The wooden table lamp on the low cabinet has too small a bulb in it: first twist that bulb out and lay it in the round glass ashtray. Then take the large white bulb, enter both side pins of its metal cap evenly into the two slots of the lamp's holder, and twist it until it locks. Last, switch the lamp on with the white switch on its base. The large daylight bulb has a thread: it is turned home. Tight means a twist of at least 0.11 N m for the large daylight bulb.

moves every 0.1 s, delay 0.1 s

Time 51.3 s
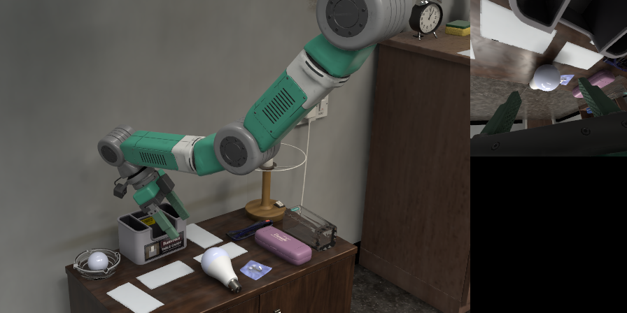C522 R475687595557581487522500598087e510618554

R513506501500520499500e502499503
R512506501500520499500e503500504
R512506501500519500500e505501504
R513507501500519500503
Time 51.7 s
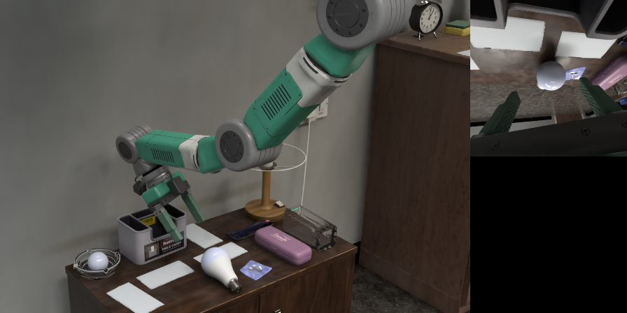C522 R481689596551581470551500586090e511618556

R513507501500519500500
R512506501500520500500
R512506501500518500500
R510506501500516500500
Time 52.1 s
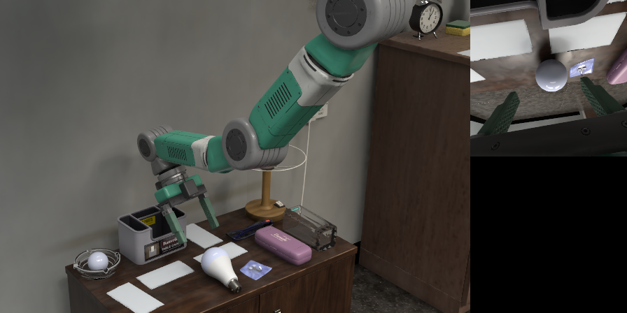C522 R487692596541581457573500569093e515619557

R508504501500512499500
R505502501500509500500
R503502500500507500500
R503502500500506500500
